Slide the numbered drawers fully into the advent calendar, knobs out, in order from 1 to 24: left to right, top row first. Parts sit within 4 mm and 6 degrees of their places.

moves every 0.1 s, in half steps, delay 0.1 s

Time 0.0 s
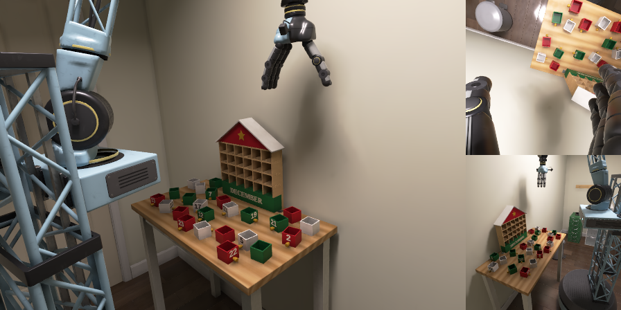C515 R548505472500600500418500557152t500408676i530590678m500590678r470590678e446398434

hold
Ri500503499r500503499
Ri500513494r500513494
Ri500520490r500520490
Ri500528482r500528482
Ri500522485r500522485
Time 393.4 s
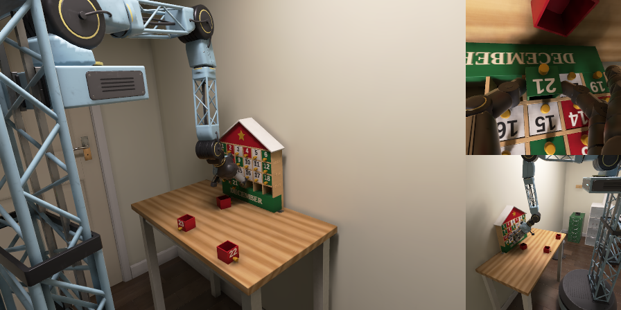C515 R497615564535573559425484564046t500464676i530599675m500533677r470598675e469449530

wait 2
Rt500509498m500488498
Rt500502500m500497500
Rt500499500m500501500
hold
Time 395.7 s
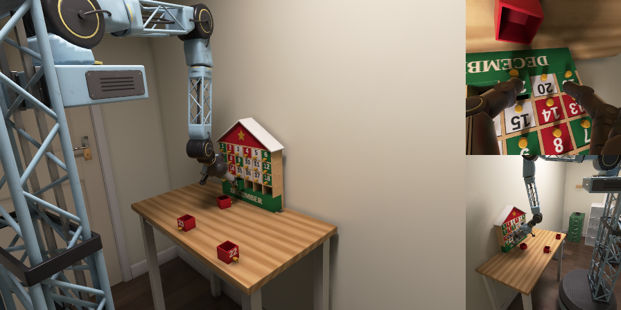C515 R486612569530570564426475562060t500457676i530624657m500540678r470624657e469447530

R528496520
R522496520
R513498512
hold
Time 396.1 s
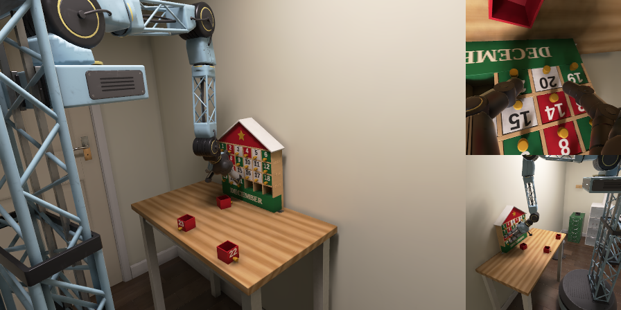C515 R491611572530571564426475563059t500458676i530624657m500540678r470624657e470447529

R504500504500500500500
hold
hold
R483500487
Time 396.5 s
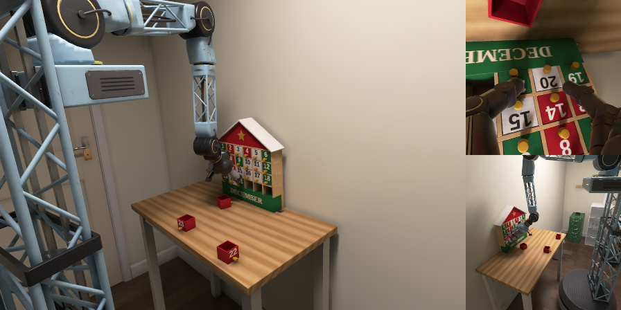C515 R491611572530571563427475563059t500458676i530624657m500540678r470624657e470446529

R463500463501496499500
R456502432499488499500e506506497
R470502412499478499500e528510485
R493504393500466500500e551516471
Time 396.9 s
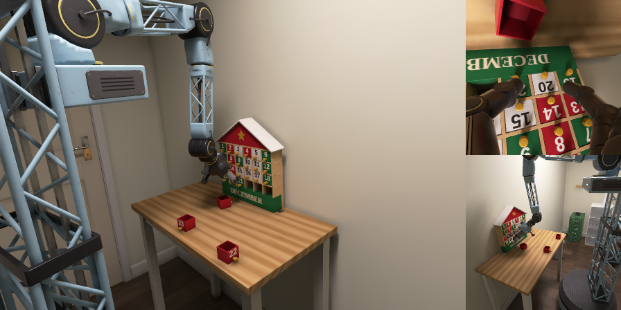C515 R484611563527571565423476559060t500457676i530624657m500540678r470624657e471447529

R507506381500456500500e566520461
R514506374499450499500e573522453
R518504372499448499500e568524454
R519506370499448499500
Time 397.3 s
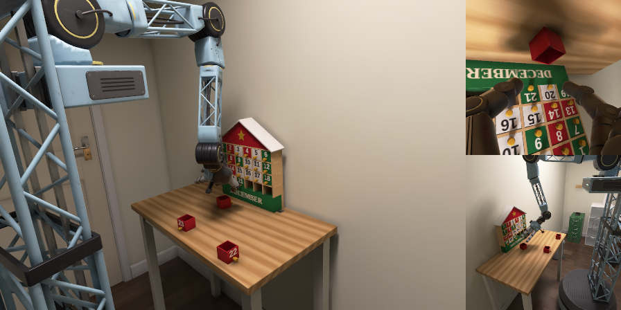C515 R484612539507572569409477534060t500457676i530625657m500540678r470625657e484451521

R518508369497448500500
R518506372497448500500
R518506372499448499500
R519506370499448499500
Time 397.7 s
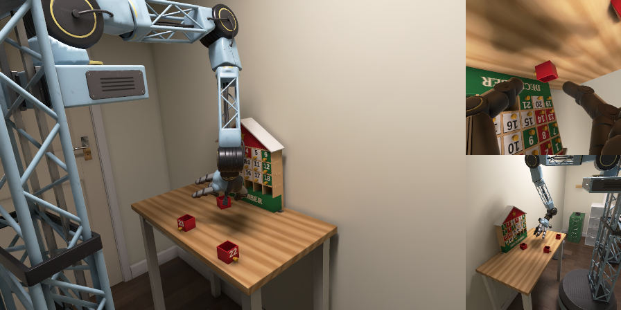C515 R487613513483573566402478499060t500457676i530625657m500540678r470625657e493458514

R518506372499448499500
R519506373499448499500
R516506373499448499500
R518506375499448499500
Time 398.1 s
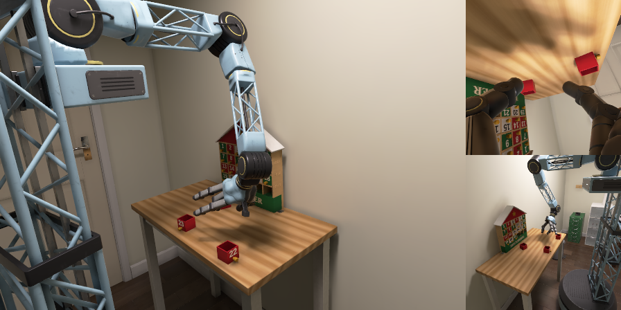C515 R490614487462574556409480464060t500457676i530625657m500540678r470625657e499467508

R518506375499448499500
R517506376499448499500e509550484
R515504383499452499500e505546488
R512504405499460499500
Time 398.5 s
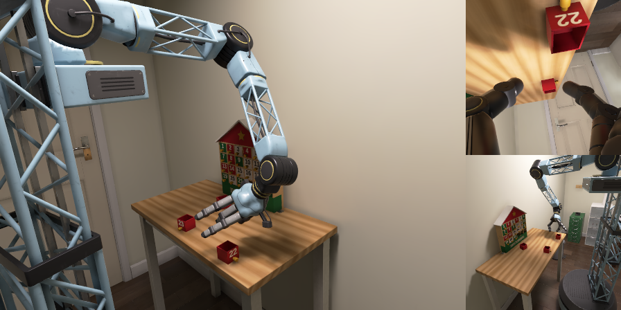C515 R492615461445574539427480434060t500457676i530625657m500540678r470625657e502476504

R510504430499470499500
R506504462499482499500
R502502486
hold
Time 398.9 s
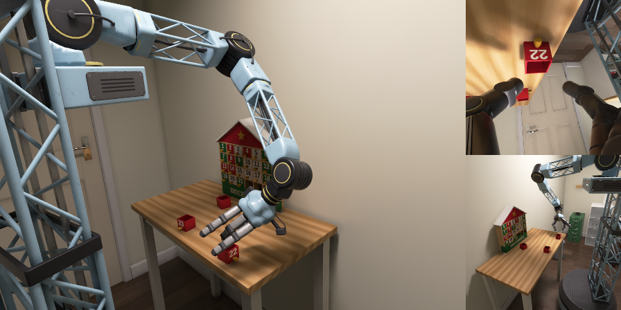C515 R494615449440575528440481422060t500457676i530625657m500540678r470625657e502480502

hold
R489520512500502500500
R478542521499506499500
R480554519
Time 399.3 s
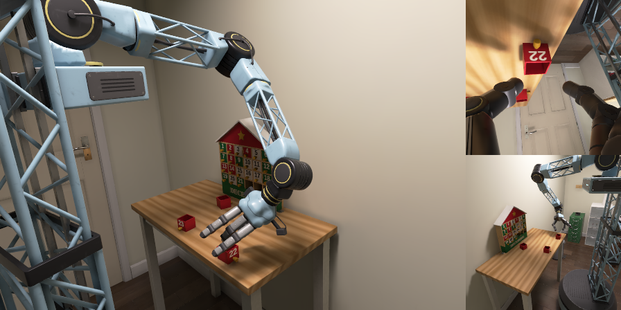C515 R493618450440575529439481423060t500457676i530625657m500540678r470625657e501482503

R490554510
R499554501
R500548500e498540487
R500530500e497524494
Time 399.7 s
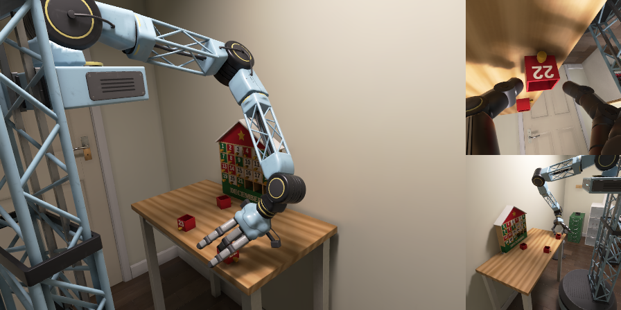C515 R491629452441575529438480424060t500457676i530625657m500540678r470625657e501490501

Re499508499
hold
hold
Rt500502500m500499500
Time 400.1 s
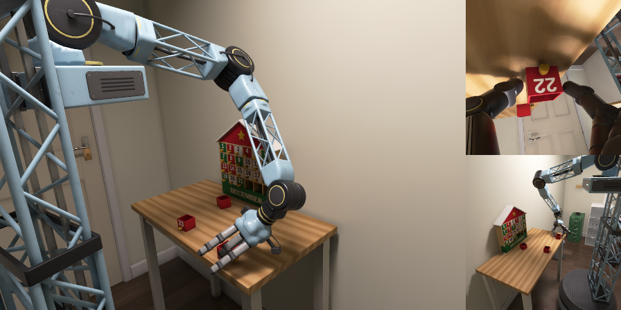C515 R491632452441575529438480424060t500457676i530625657m500540678r470625657e501491501

Rt500505500m500495500
hold
Rt500505500m500495500
Rt500505500m500495500
Rt500501500m500499500
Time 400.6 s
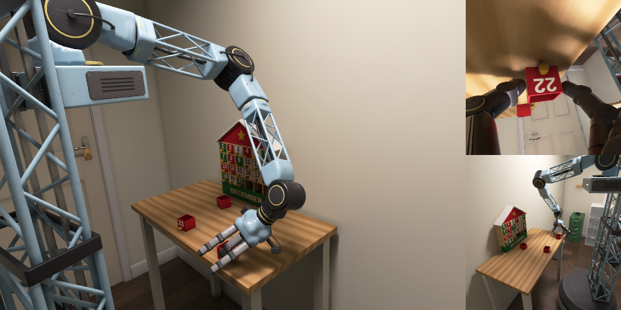C515 R491632452441575529438481424050t500462676i530625657m500535678r470625657e501491501

Rt500503499i500496503m500496499r500496503
Ri500493506r500494505
Rt500504499i500493506m500495499r500494505
Ri500494505r500495504
Ri500493505r500494504
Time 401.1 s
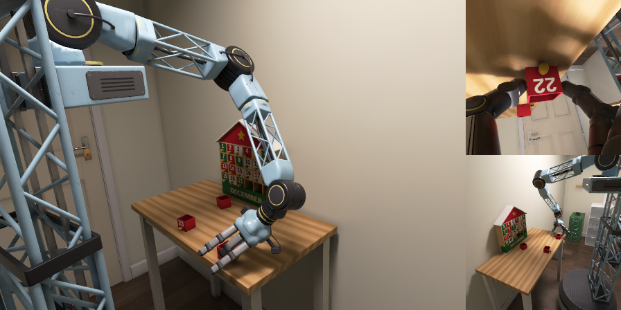C515 R491632452441575529438481424049t500463676i530617663m500535678r470618662e501491501

Ri500494504r500494504
Ri500495503r500495504
R500494500t500504499i500498501m500494499r500498502
R500468500t500508498i500497502m500488497r500497503
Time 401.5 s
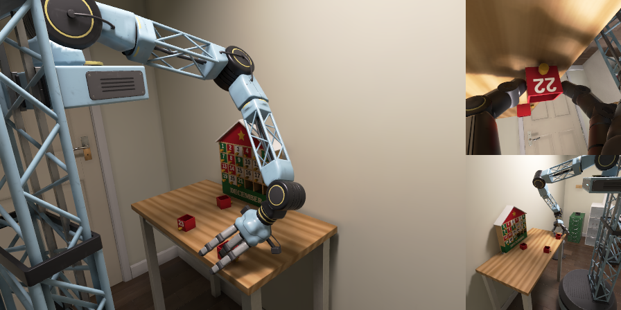C515 R491631452441575529438480424048t500463676i530611667m500534678r470613666e501491501

R501438501t500513497i500494504m500481495r500493505
R502416507501504501500t500513497i500493504m500481495r500492505e498438520
R499414518501508501500t500513497i500492505r500492505
R499434554503526503500i500492505r500493504
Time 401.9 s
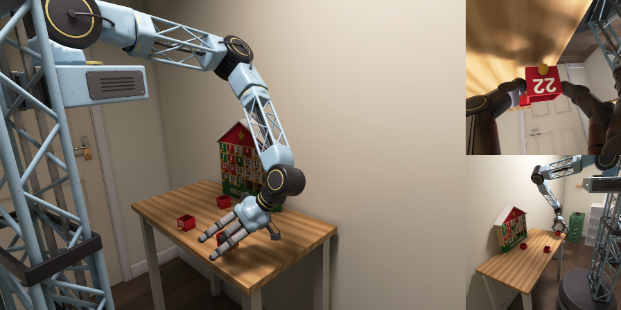C515 R491617454442575531436481426046t500464676i530604671m500533677r470605671e500479505

R502460592504544504500t500513497i500492504r500493504
R503486617507558504500i500493503
R503500629509562503500
R502506633509564503500i500498501r500497501e503464500
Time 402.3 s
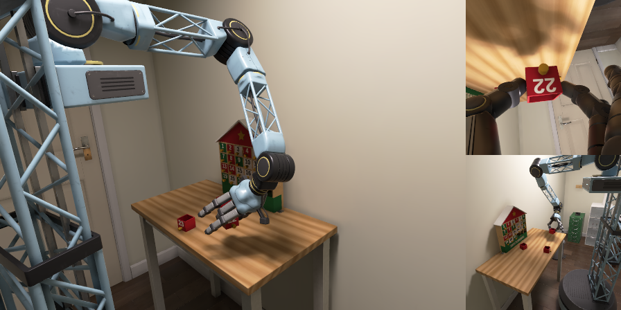C515 R492612476456573553414482453046t500464676i530596675m500533677r470599675e502468505

R501506634509566503500
R500506636508566500500
R500506636508566500500r500498501
R499506633507564498500
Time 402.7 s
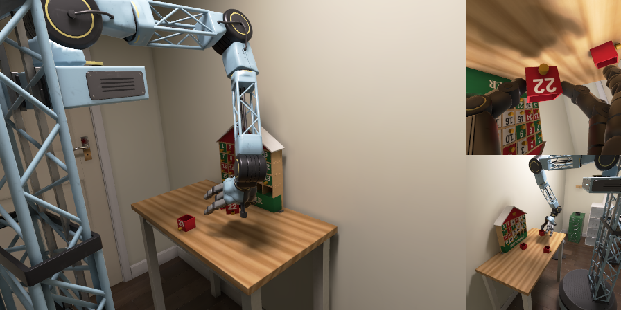C515 R493613504484569570402483495046t500464676i530595676m500533677r470596676e501461506

R498506629507562498500
R498506626507558495500
R499508622507558495500
R506506612504550496500
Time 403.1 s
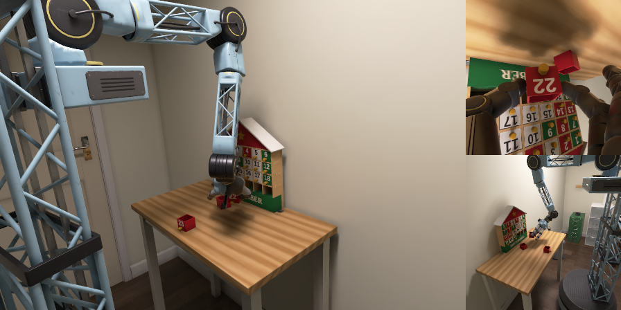C515 R494615530516566573408484534046t500464676i530595676m500533677r470595676e495459512

R512504596503540497500
R524502574503526497500
R533500553
R529500530500504500500
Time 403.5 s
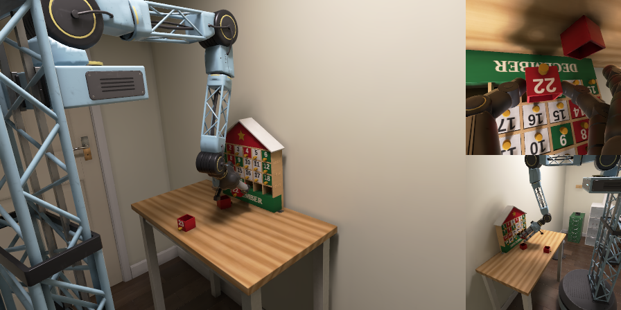C515 R499615545531564570416485552046t500464676i530595676m500533677r470595676e489457517

hold
hold
hold
hold
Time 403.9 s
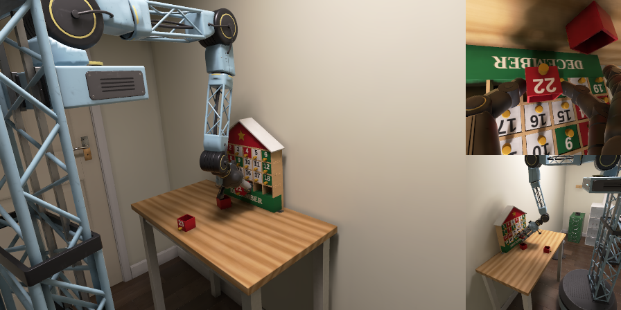C515 R500615547531565569416485552046t500464676i530595676m500533677r470595676e489457517

R503500503501500499500
R506502505503502497500
R507504507503502497500
R509504505
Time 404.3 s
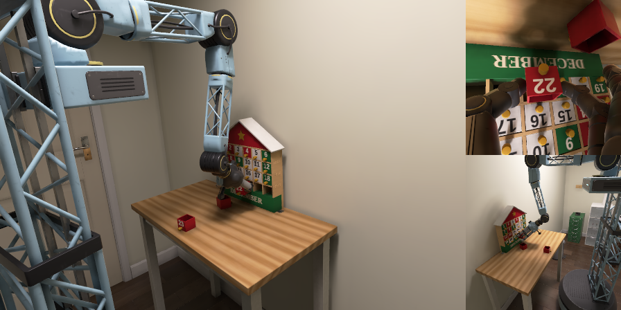C515 R501616548533563570416485553046t500464676i530595676m500533677r470595676e489458517

R510502504
R511504502
R510502504497502503500
R507498507493506505500
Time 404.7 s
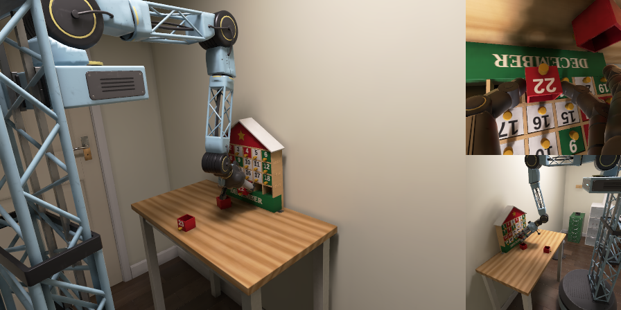C515 R503616549533564570417485553046t500464676i530595676m500533677r470595676e490458517

R506494511492508506500
R503494511492508509500
R506494511492510509500e500474497
R507494510493510507500e500476497
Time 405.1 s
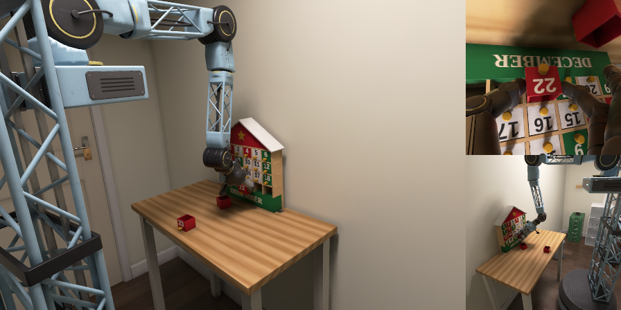C515 R505616551534569564421484559046t500464676i530595676m500533677r470595676e489453517

R506494511493508507500
R503496508495506506500
R505496510497504503500
R505498507
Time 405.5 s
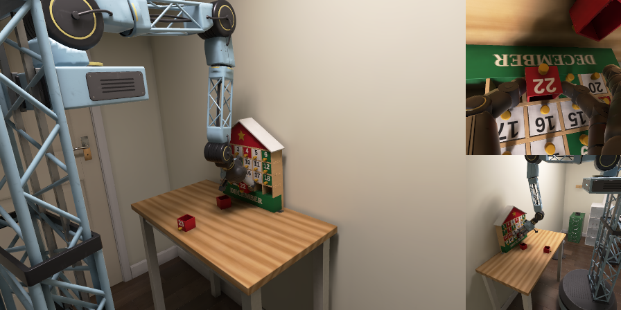C515 R506615553534572560425483563046t500464676i530595676m500533677r470595676e488449517

R506498505500502500500
R504500504
hold
hold
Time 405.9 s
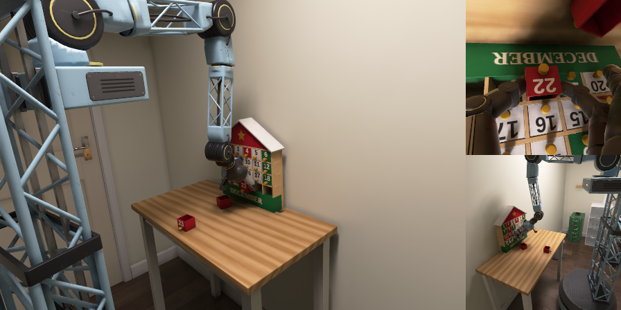C515 R507615554534573560425483564046t500464676i530595676m500533677r470595676e488449517

Rt500512497m500483496
Rt500505499m500492499
Rt500499500m500500501
Rm500501500
Rt500499500
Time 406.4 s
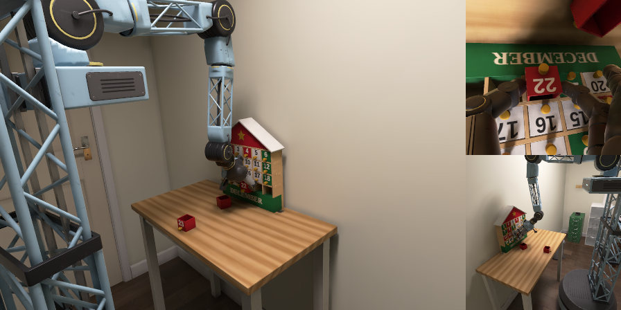C515 R507615554535572560425483564049t500462676i530595676m500535678r470595676e488449517

Rt500499500m500500499
Rt500498500m500501500
Rt500495500i500505497m500505500r500505497
Rt500495500i500516491r500517491
Ri500520488r500523486
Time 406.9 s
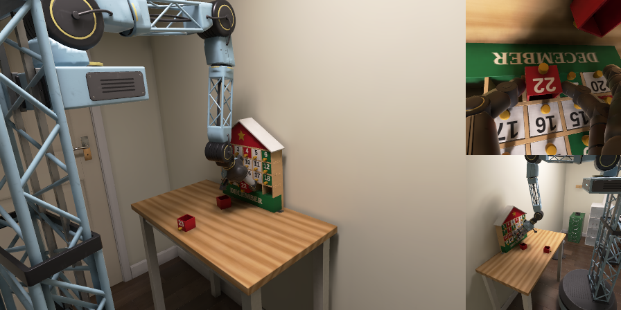C515 R507615554535572560425483564055t500459676i530597675m500537678r470597675e488449517

Rt500499500i500519488
R490496490503500503500i500512491r500512491
R475490477506500505500i500509493r500509493
R462488473506500508500i500507495
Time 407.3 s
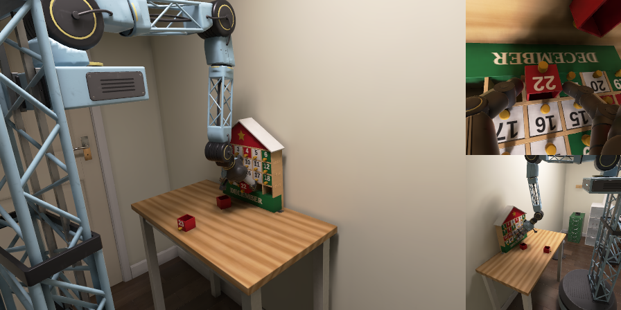C515 R505614552534572561425481564059t500457676i530618662m500540678r470619662e490449516

R455488483507500507500i500504497r500504496
R455494505506500505500i500502498r500502498e504500498
R457498529i500501499
R476498541
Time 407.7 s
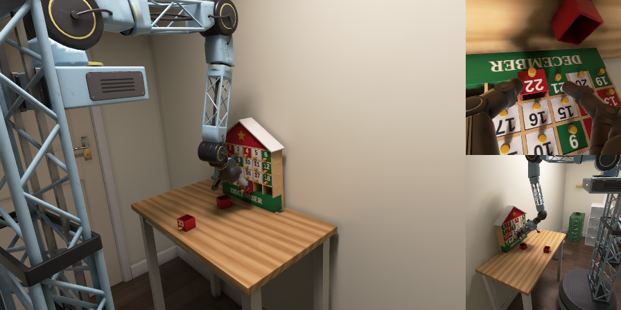C515 R496612551531571563426475563059t500457676i530623658m500540678r470624657e490449516

R496498537
R515494531
R525494526
R526496522
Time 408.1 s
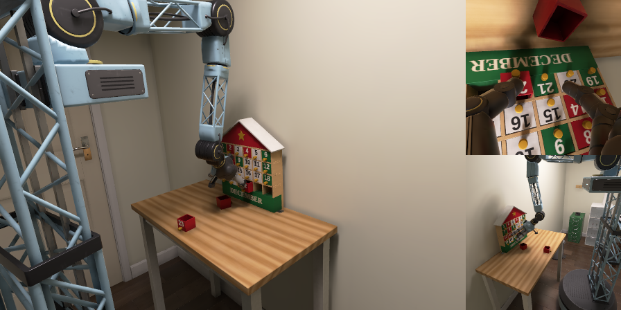C515 R496612558531571564426475563059t500457676i530625657m500540678r470625657e487447518

R525496520
R519496515
hold
hold
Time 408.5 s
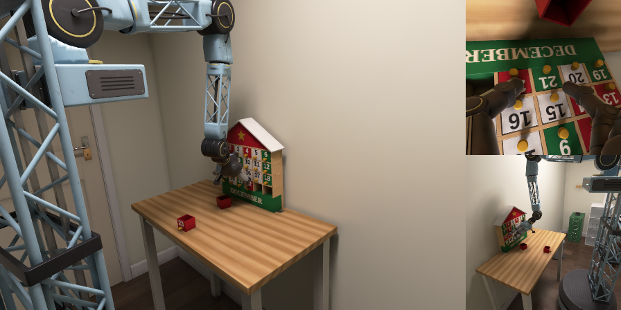C515 R500611561530571563427475563059t500458675i530625657m500540678r470625657e488446517

R504500504t500499500
hold
R490500490t500498501
R469500474e500504500
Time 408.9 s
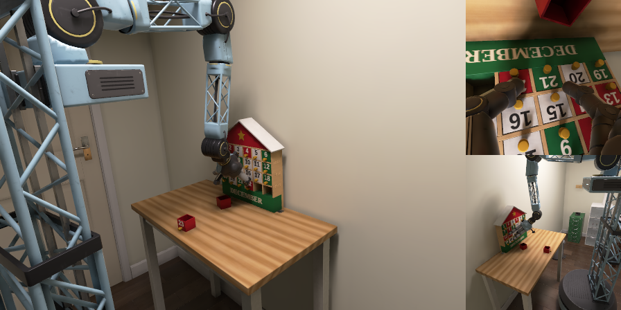C515 R500611561531571563427475563059t500458676i530625657m500540678r470625657e488446517

R446502453500498500500
R433502440500498500500t500501500
R424504432499496499500t500501500
R419508425499496499500e486528515
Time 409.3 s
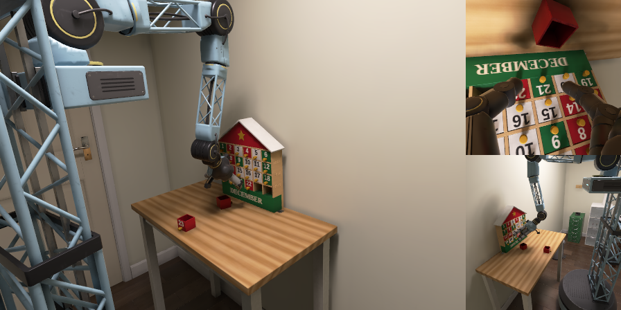C515 R487611550530572563426476562060t500457676i530625657m500540678r470625657e486449519

R416508420497496500500e488534513
R412508416497496500500e488542513
R410508414496494499500e486546515
R410510414e484560515
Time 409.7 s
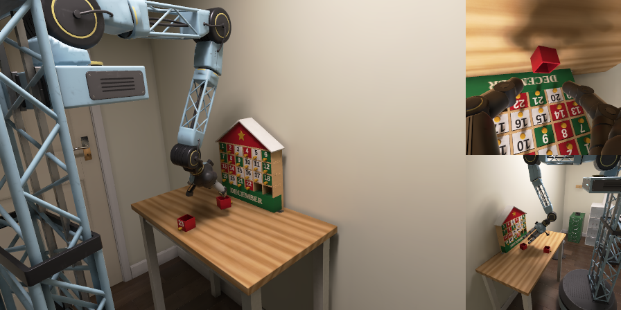C515 R469613532528573562424477560060t500457676i530625657m500540678r470625657e483456522

R412508416497496497500e479566516
R410510414497496497500
R413508417496494499500
R415508418e471584511
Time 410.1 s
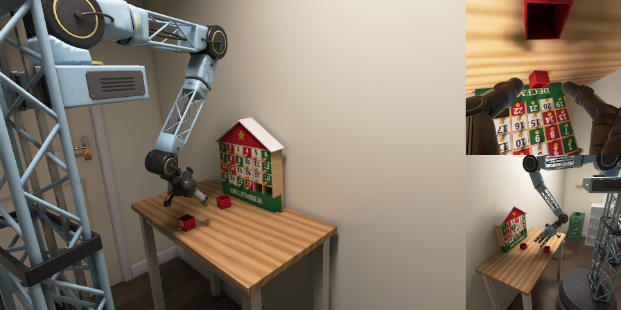C515 R451614515526575561421480558060t500457676i530625657m500540678r470625657e478470525

R428506431499496499500e478576507
R445506444
R468504470499498499500
R485504486
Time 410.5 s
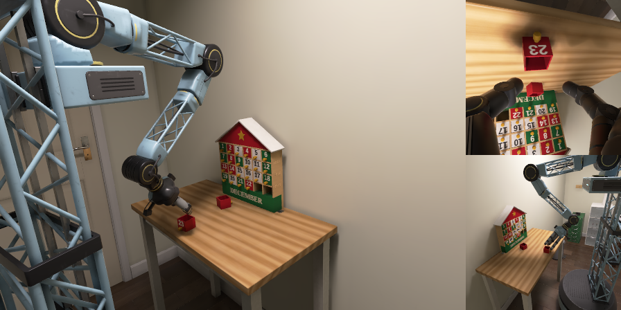C515 R439615504526575561420481557060t500457676i530625657m500540678r470625657e474483526

hold
hold
hold
hold
R510520512
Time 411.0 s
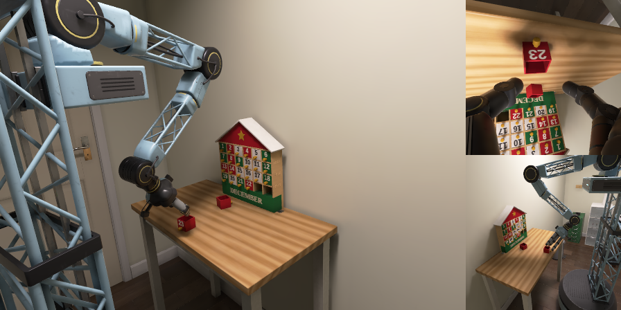C515 R439615503526575561420481557060t500457676i530625657m500540678r470625657e474483526

R519542520
R515556516e503530491
R506556508
R501552501
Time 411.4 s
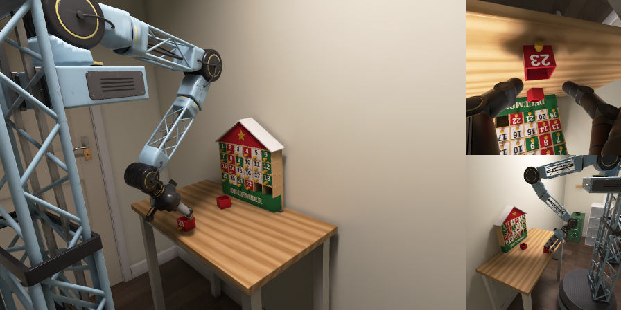C515 R442624507526575561420481557060t500457676i530625657m500540678r470625657e474489525

R500546500
R499530499
hold
hold
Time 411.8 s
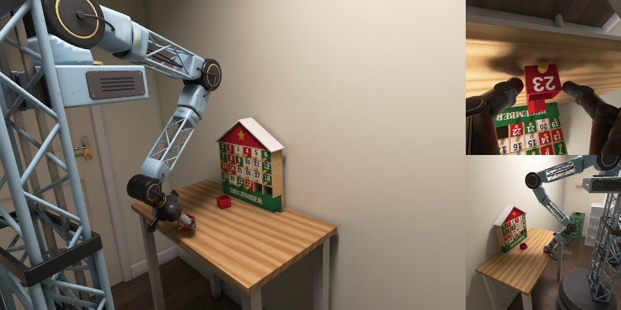C515 R442632507526575561420481557060t500457676i530625657m500540678r470625657e472494524

hold
Rt500502500m500499501
Rt500506500m500496501
hold
Rt500506500m500495500
